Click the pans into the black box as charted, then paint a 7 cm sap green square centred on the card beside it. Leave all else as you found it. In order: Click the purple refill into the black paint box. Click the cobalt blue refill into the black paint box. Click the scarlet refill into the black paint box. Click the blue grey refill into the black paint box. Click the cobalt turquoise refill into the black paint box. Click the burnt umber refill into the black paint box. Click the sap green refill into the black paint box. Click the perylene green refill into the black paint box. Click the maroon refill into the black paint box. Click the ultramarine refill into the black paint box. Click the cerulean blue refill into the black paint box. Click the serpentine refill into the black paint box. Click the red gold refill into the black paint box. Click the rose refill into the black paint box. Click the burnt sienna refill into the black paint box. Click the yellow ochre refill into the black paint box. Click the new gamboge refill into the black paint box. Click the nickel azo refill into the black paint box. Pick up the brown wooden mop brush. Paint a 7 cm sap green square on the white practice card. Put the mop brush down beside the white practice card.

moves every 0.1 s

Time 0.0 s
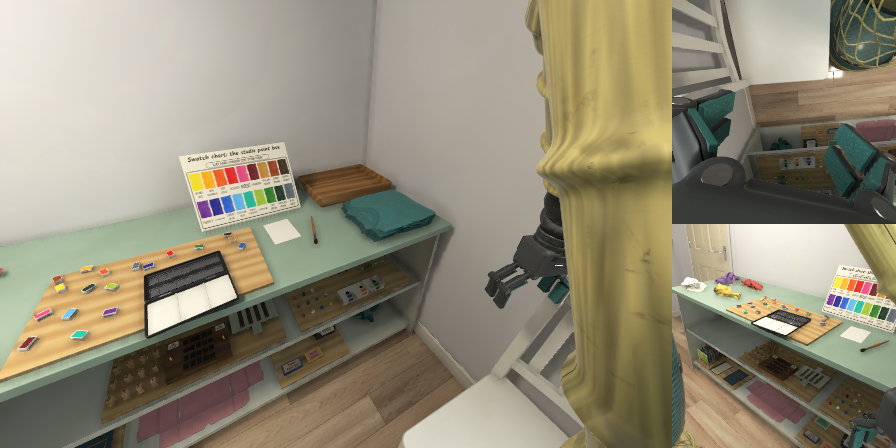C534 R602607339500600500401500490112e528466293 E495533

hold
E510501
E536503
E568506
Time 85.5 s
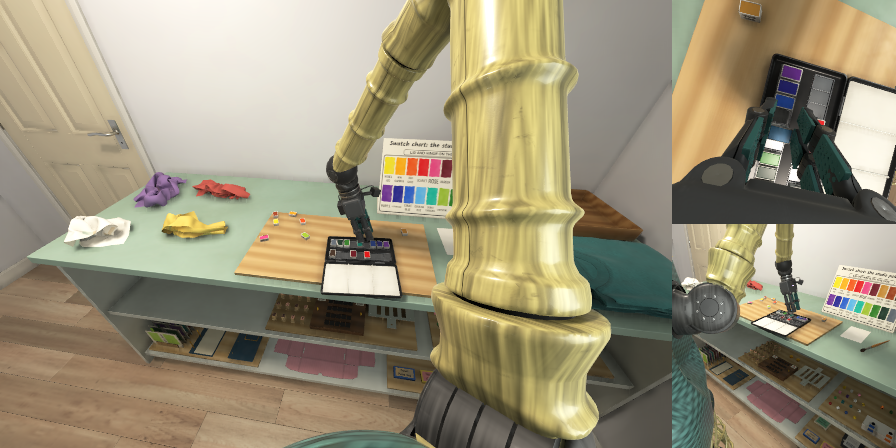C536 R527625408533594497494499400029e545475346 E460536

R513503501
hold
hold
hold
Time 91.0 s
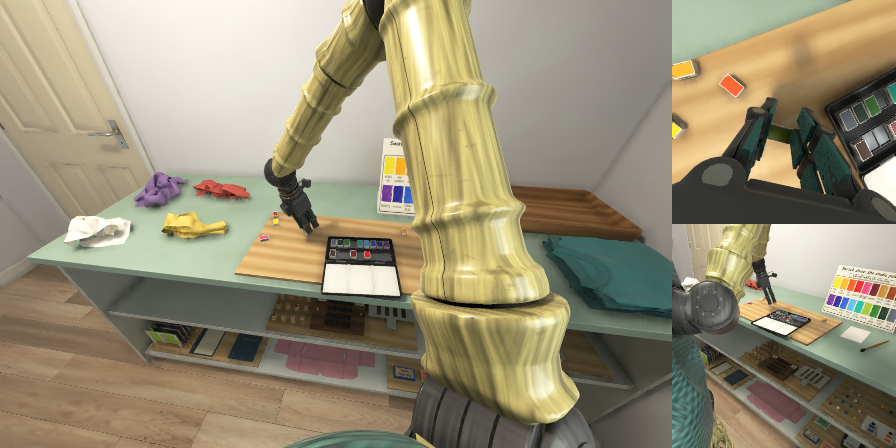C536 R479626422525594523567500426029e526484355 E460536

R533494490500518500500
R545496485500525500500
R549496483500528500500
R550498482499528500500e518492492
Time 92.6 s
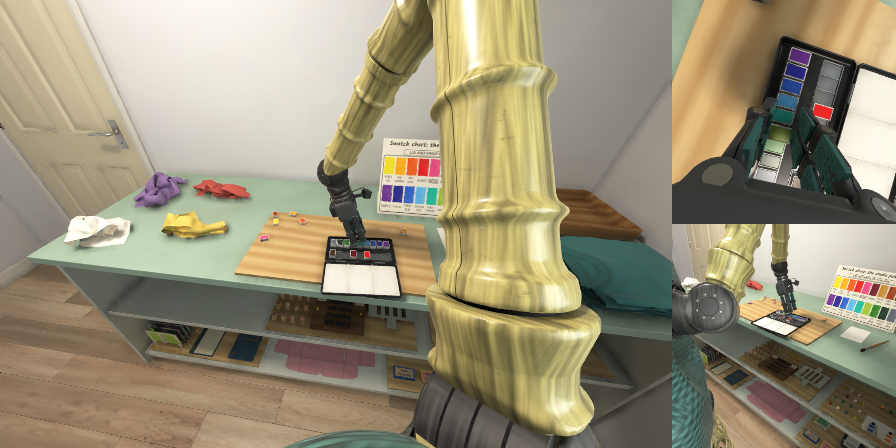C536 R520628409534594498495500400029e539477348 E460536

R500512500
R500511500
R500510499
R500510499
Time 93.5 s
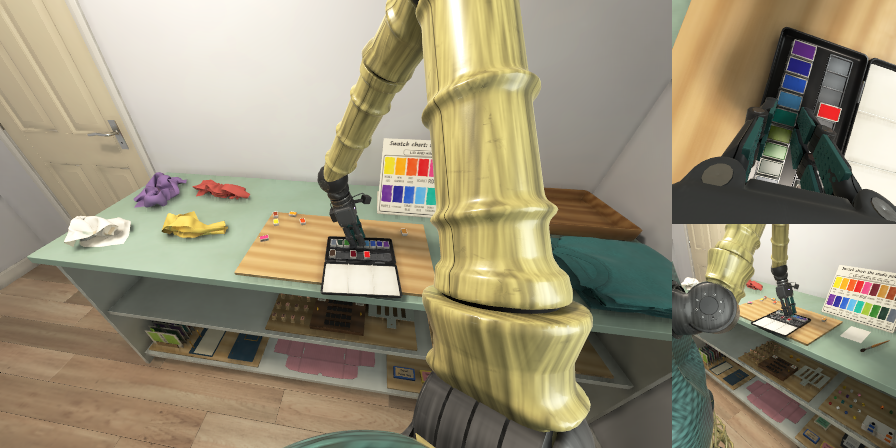C536 R520632409534594499495500400029e537479351 E460536

R500501500500500500509
hold
hold
R500497500
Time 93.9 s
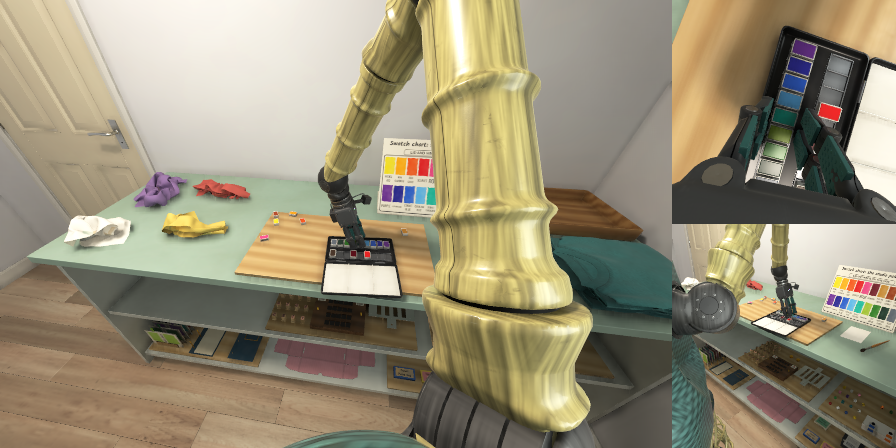C536 R520632409534594499495500400039e537479351 E460536

R500489500
R499481501e511493491
R492482504500499500500e507496495
R484489511500496500505
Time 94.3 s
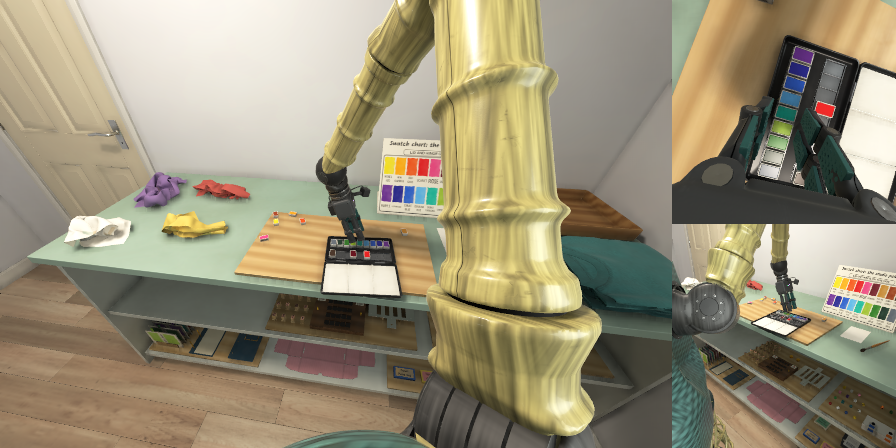C536 R517625411534594499497500400038e539477348 E460536

R470494522500493500500
R460496530500491500506
R456497532500490499500
R456499532500489500500
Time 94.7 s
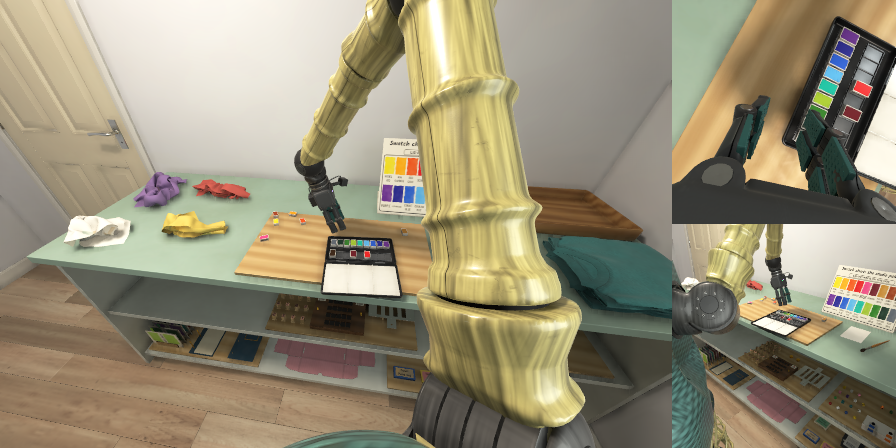C536 R501624423534594504511500401046e532482353 E460536

R455500533500489500500e481520519
R455501533500489500500
R455504534501489501500
R457505532501490501500
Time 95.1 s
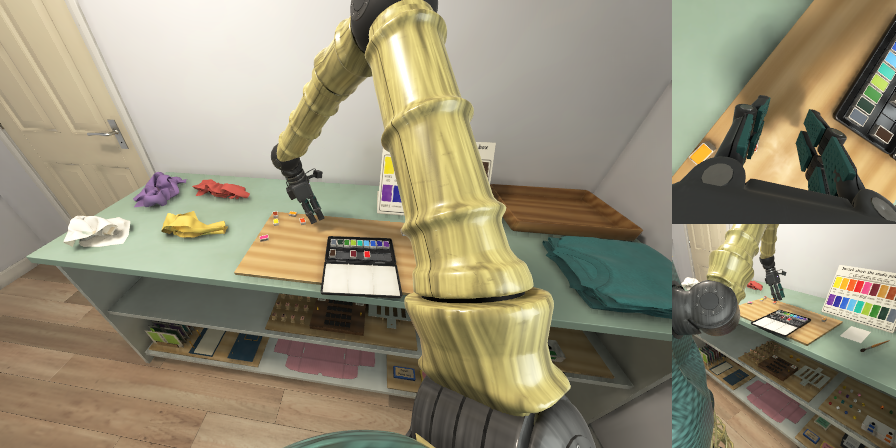C536 R483624436534594508525499403046e522492361 E460536

R467506524501492500500
R479507515501494500500
R490504507
hold
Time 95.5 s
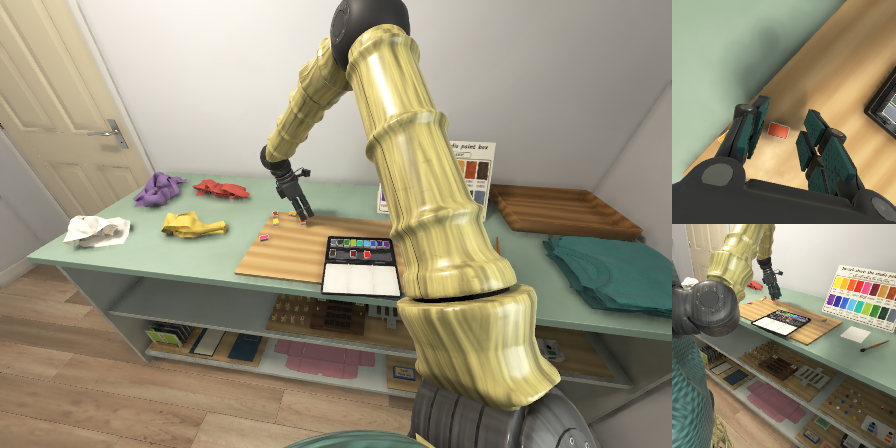C536 R473627444533594511533500406046e515498365 E460536

hold
hold
R500508500
R500514500
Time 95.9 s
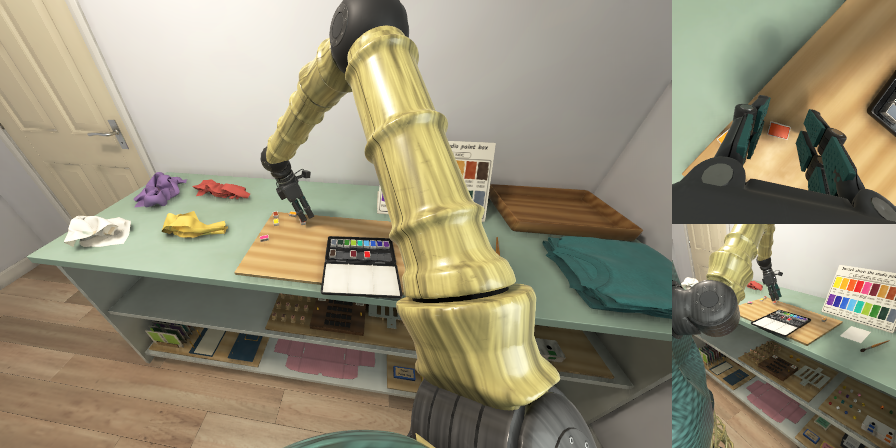C536 R473629444533594512533500406046e514498366 E460536

R500514500
R500509500
hold
R500500499
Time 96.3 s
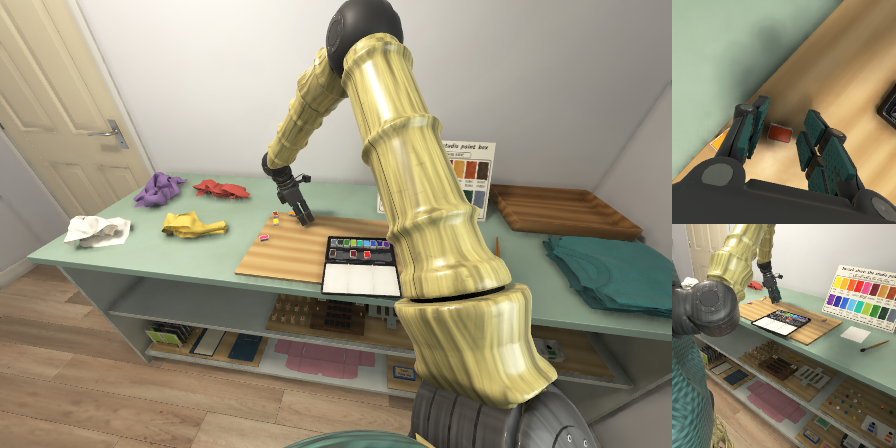C536 R473632444533594512533500406046e513501367 E460536

R500500499500501500472
hold
hold
hold
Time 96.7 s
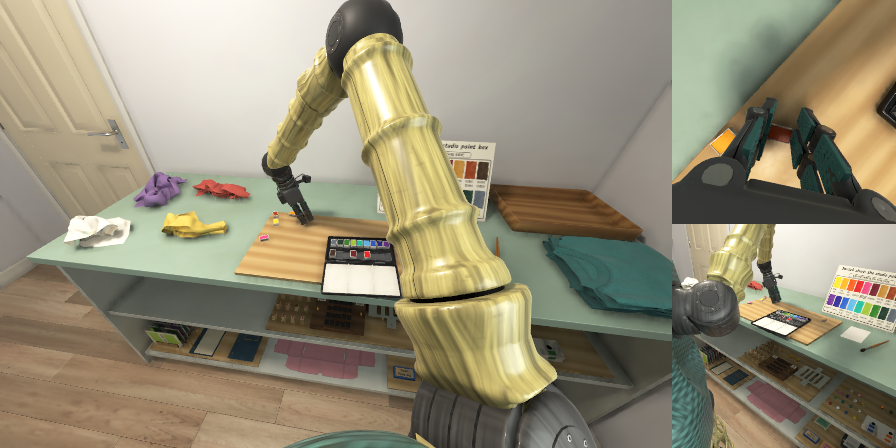C536 R473632444533594511532500405029e513501367 E460536

hold
hold
R500488500
R501477499e512489494
R507478493500501501500e515487493
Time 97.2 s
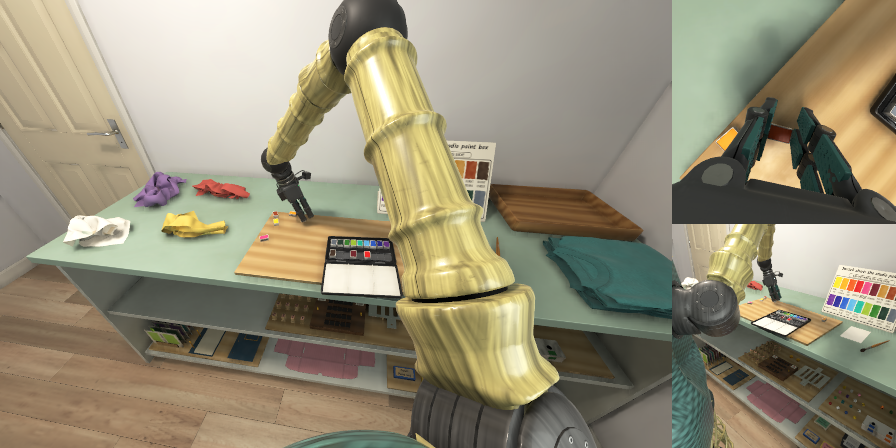C536 R473628444533594511532500405029e515498365 E460536

R516488487500503500500e514486492
R527494479500505500500e517482488
R536496471499506500500e522478484
R541495466499507500500e524477483
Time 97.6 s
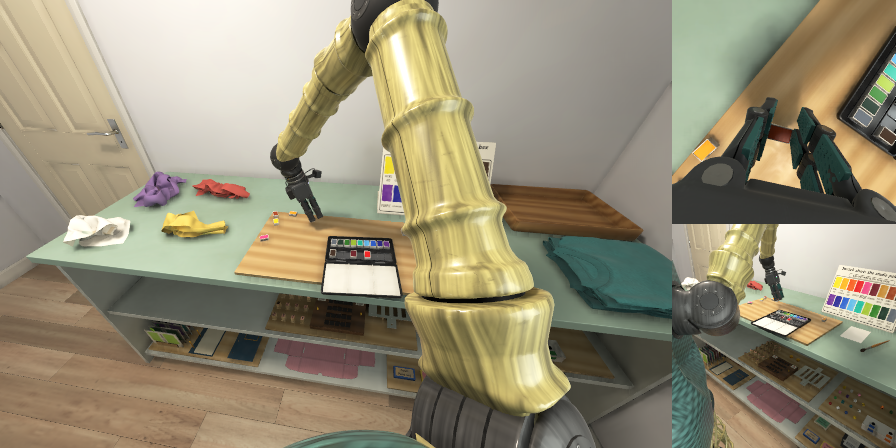C536 R485624435532594509526501403029e523490360 E460536

R542496466500508499500e524478483
R541498467500508499500e523480483
R541499467499507499500e522482482
R542499467499507500500
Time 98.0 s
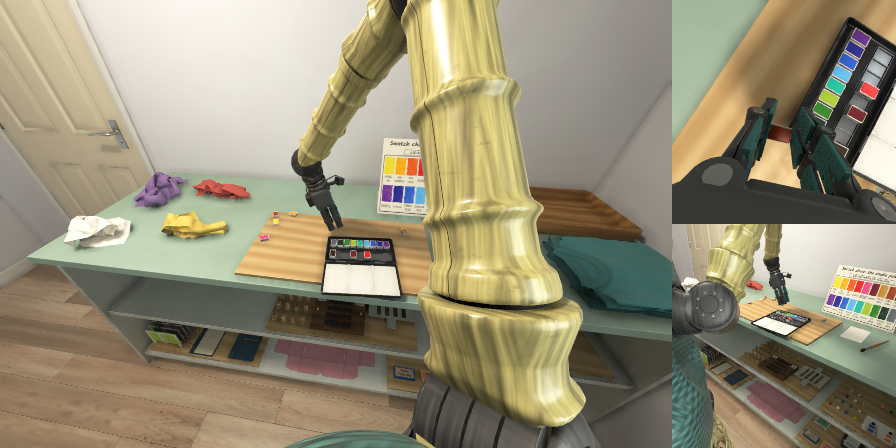C536 R503623421534594506515501401029e534481352 E460536

R542500466499508500500
R541500466499508499500
R541501467499508499500
R541502467500507499500e519488483
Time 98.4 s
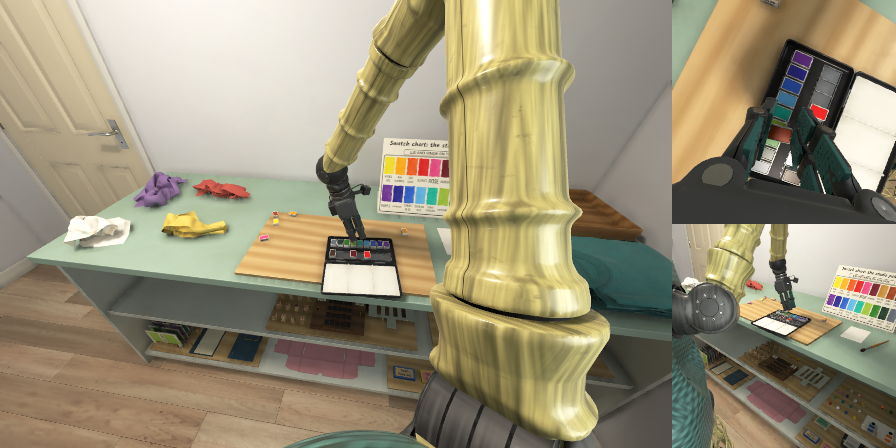C536 R519623408534594502505500400029e542474344 E460536

R540503468500507499500
R531505475500506500500
R519505484500504500500
R509503493
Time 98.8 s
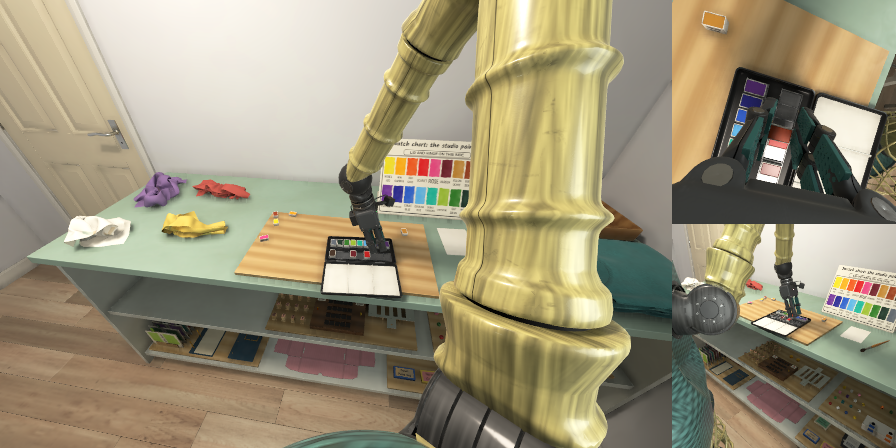C536 R534625396533594499496501400029e548471339 E460536

R503501498
hold
hold
R499505500
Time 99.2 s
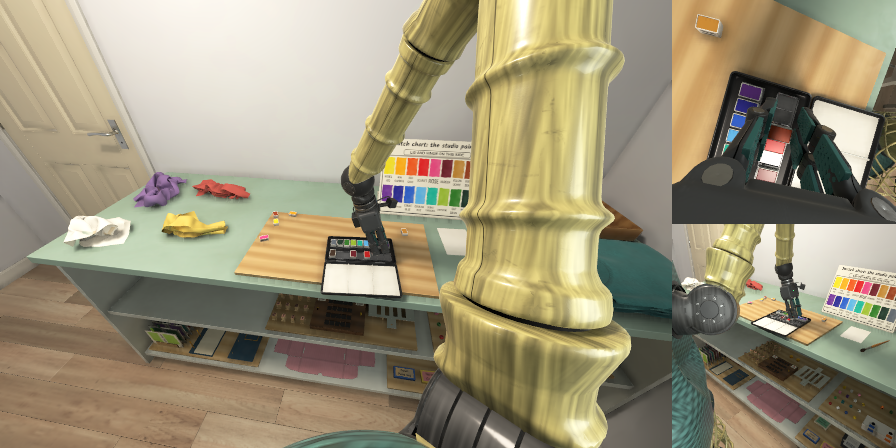C536 R536626395534594499495500400029e548471339 E460536

R499510499
R499511499
R499510500
R499510500
